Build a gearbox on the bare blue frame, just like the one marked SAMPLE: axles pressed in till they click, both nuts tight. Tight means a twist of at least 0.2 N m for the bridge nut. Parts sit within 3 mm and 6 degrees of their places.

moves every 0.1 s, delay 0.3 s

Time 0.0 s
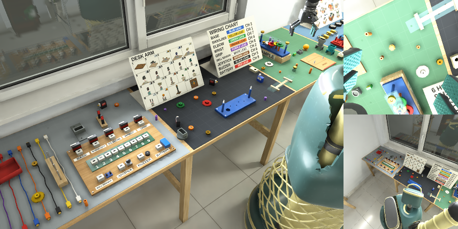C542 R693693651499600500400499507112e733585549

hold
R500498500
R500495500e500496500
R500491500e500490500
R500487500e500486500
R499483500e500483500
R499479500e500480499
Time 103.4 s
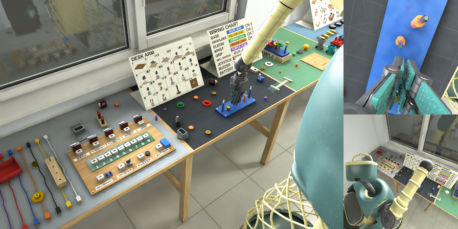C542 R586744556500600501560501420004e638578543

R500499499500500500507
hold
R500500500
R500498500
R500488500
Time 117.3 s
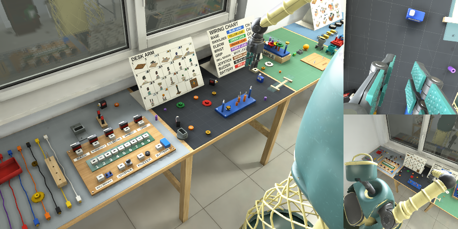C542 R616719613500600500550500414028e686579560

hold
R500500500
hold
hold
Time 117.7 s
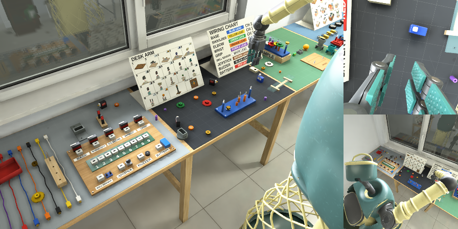C542 R619719618500600500549500413028e688581561

B500500502
B500500508
B500500518
B500500527
R498500500 B500500535
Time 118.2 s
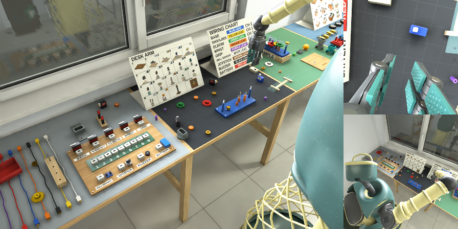C542 R618719617500600500550500413028e686581561

R498499499 B500500543
R498499499 B500500551
B500500559
B500500565
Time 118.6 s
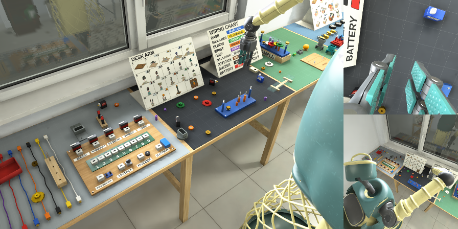C542 R599719613500600500558500418028e670581564

R499500499 B500500569
R499500499 B500500573
B500500577
B500500579
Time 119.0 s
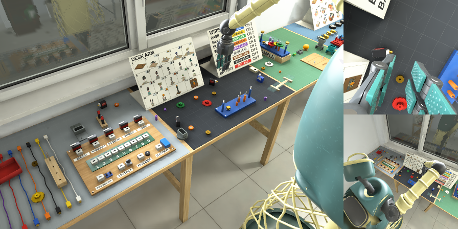C542 R557719597500600500574500432028e639581564

B500500581
B500500581
B500500579
B500500577
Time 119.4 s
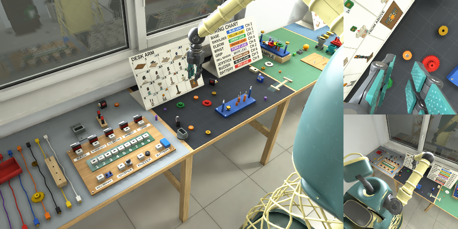C542 R514719568500600500588500452028e602581556

B500500574
B500500570
B500500565
B500500559
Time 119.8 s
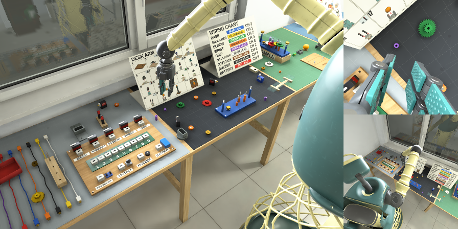C542 R484719535500600500596500471028e569581539

B500500552
R501499501 B500500544
B500500536
B500500528
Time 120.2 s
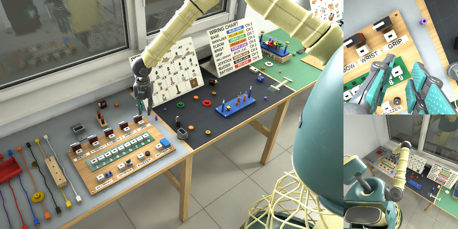C542 R461719497500600500600500492028e547581522

R501500501 B500500519
B500500509
R501499502 B504500506
B513500512
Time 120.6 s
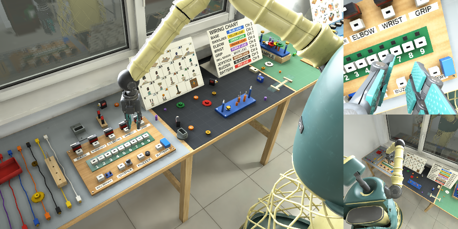C542 R455719479500600500600500501028e537581512

B525500522
R496503497 B536501533
B545502542
R499501498 B550502546
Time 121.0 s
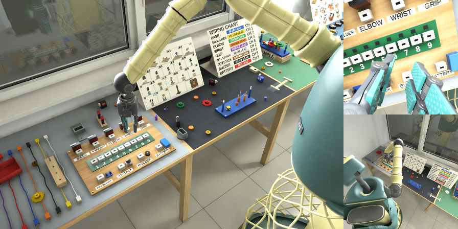C542 R447718473499600500600501505028e528580509

B552502547
B551502547
B548502544
B540501537
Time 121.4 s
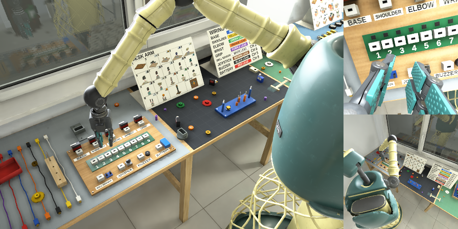C542 R418719446500600500598500519028e494581493

B529501527
B517501516
R503497502
hold
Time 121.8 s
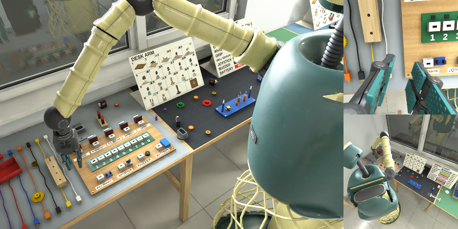C542 R398720421501600500595499530028e469581476

hold
hold
hold
hold
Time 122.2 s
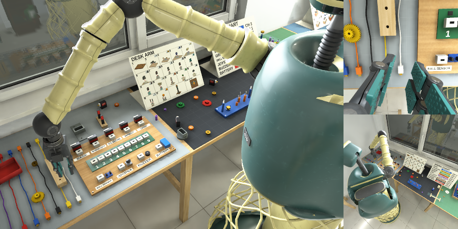C542 R397719420500600500595500531028e466580475

hold
R492500508500501500500 B500500500
R482500516500502500500
R472500526500503500500
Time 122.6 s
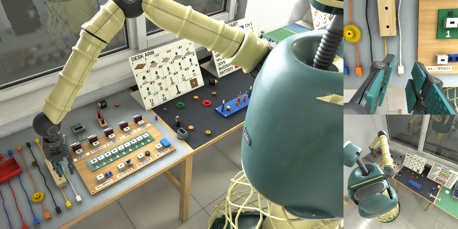C542 R397719420500600500595500531028e467580476

R466500533500504500500
R461500536500504500500
R460502536500504501500
R461505536500504501500
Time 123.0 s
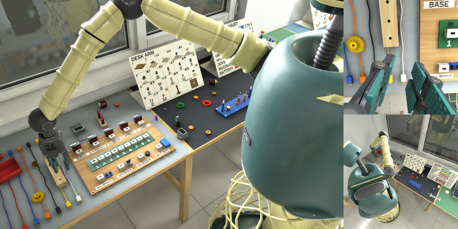C542 R388719429500600500596500527028e465586481

R464509534500504501500
R471515527501504501500
R480520519501503501500
R489518509
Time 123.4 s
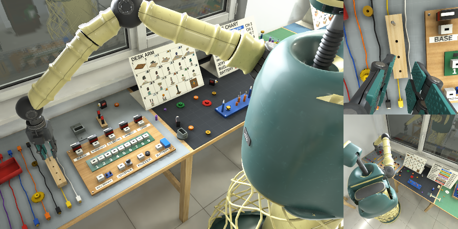C542 R370720445500600500598500521028e461598486

R496513503500501501500
R499506500
hold
hold
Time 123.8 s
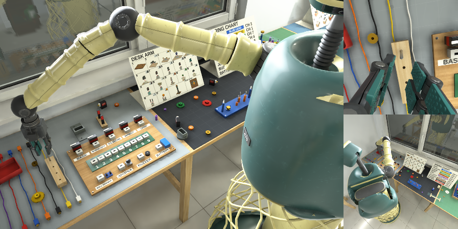C542 R363728452500600500598500518028e459607485

R501500499
hold
hold
R499507499
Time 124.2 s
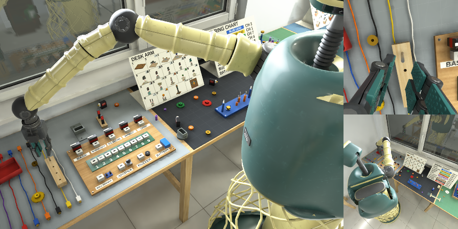C542 R363729452500600500599500517028e459607485

R499515499
R500521499e497517500
R500521499
R500519500
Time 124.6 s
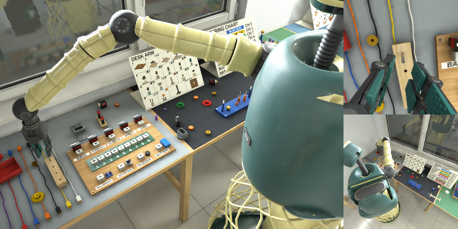C542 R362732452500600500599500517028e458610484

R500517500
R500513500
R500509500
R500504500
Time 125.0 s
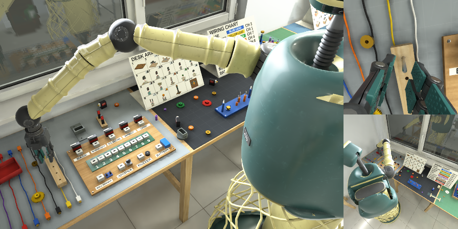C542 R362742452500600500599500517028e457617483

hold
R501499499500500500472
hold
hold
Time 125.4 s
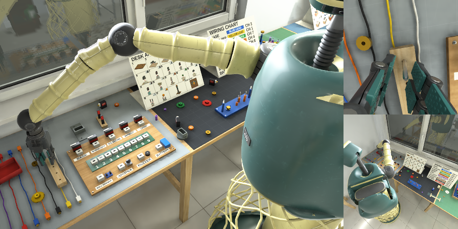C542 R362744452500600500599500517028e457619483

hold
hold
hold
R500489500
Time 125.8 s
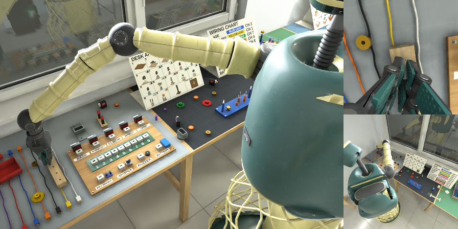C542 R362744452500600500599500517004e457619483

R500476500
R501461500
R503452498
R508448494
R516452488500499499500e511459506
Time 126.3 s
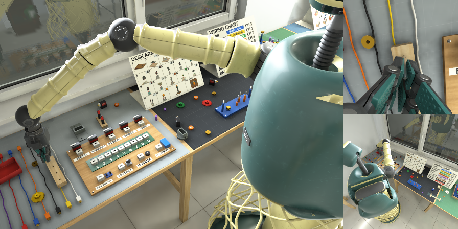C542 R362734452499600500599501517004e458611485

R525460481500498499500e513459505
R534469475e514460501
R540482471501499499500e513464496
R543491468500499499500
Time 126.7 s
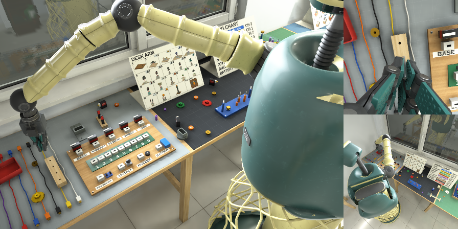C542 R371712446499600500598501519004e463593487

R544497467500498499500
R544499468
R543500468500499499500
R541500469
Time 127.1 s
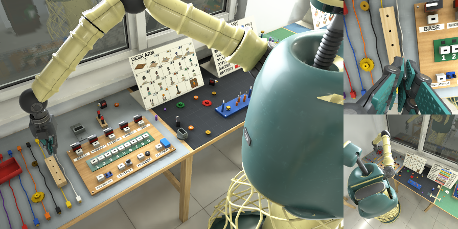C542 R389709432499600501598501521004e469578484

R536500473500499499500
R530500479
R521500485
R513500491
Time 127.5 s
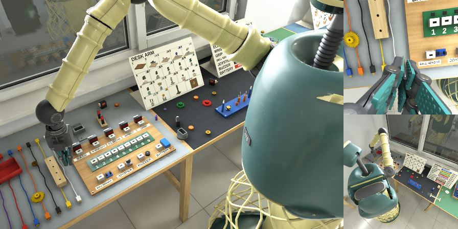C542 R405709421499600501598501522004e472569476

R506500495
R502500498500499500500
hold
hold
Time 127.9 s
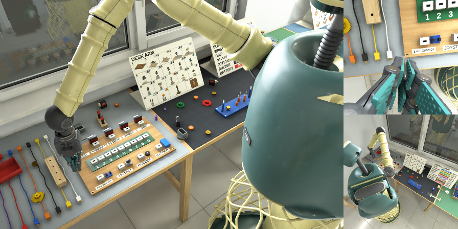C542 R411709416500600501598500522004e474566473

B497500496
B486500486
B472501471
R504496503e500502507 B460502457
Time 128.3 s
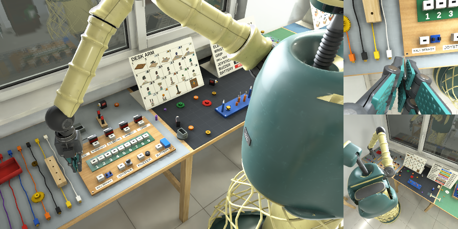C542 R411709417500600501597500522004e475566473

Re500502507 B450502448
R505496501 B444503443
R501499499 B442503440
B445503444
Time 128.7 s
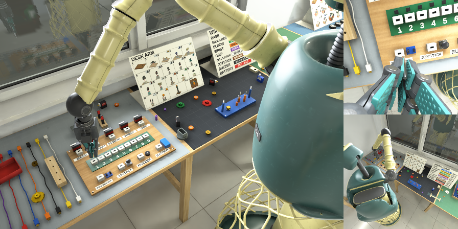C542 R430709443500600501599500510004e500566492

B452502451
R499500499 B462501462
B475501476
R497502497 B490500489
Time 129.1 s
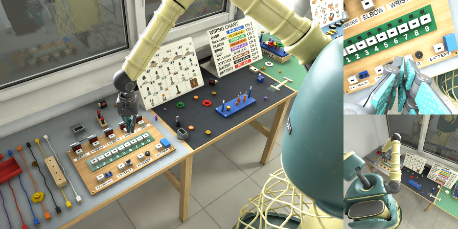C542 R462709473500600500600500493004e539566510

R496503498 B498500492
B500500484
B501500473
R504497502 B501500463
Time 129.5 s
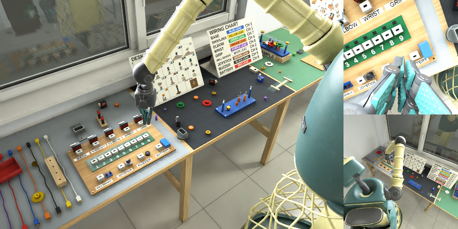C542 R471709480500600501599500488004e550566513

B501500454
B501500446
B501500438
B500500432
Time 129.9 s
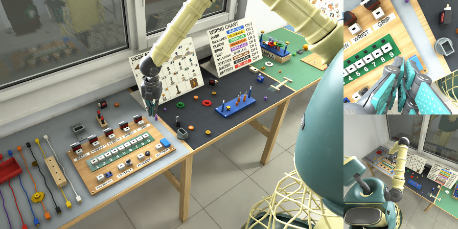C542 R482709503500600501597500476004e562566524

R501499501 B500500427
B500500424
B500500422
R501499499500501500500 B500500422
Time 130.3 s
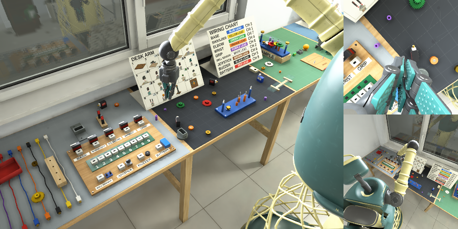C542 R506709538500600501590500456004e587566540

B500500423
B500500425
B500500429
B500500434
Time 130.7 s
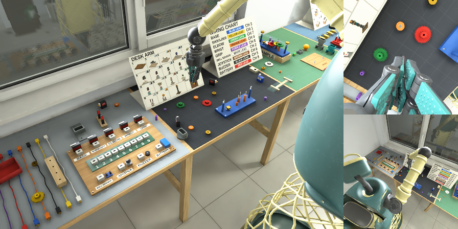C542 R537709566500600500578500437004e621566553

B500500441
B500500448
R498500499 B500500457
B500500466
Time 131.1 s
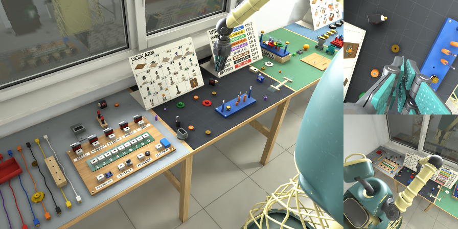C542 R572709587500600500564500423004e651566557

B500500477
R499500499500499500500 B500500487
R498500499
hold
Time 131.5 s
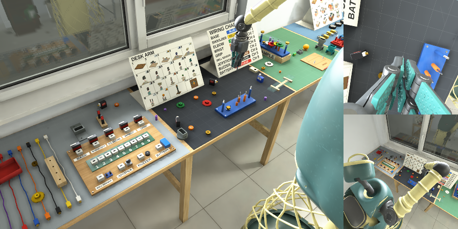C542 R591709595500600500555500416004e667566556

hold
hold
R500499500
hold
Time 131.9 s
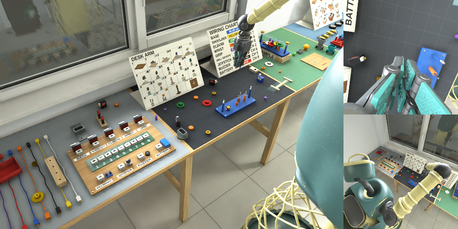C542 R592709595500600500555500416004e668566556

hold
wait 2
R496500490
R492500478500499500500
R487499465
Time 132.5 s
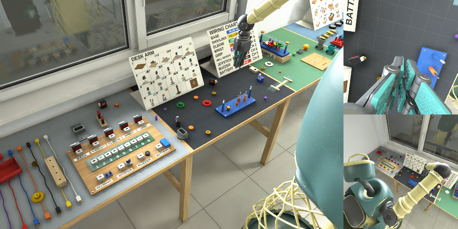C542 R592709595500600500555500416004e668566556

R484498456500498500500
R483500451500498500500
R483502451500498500500
R483506452
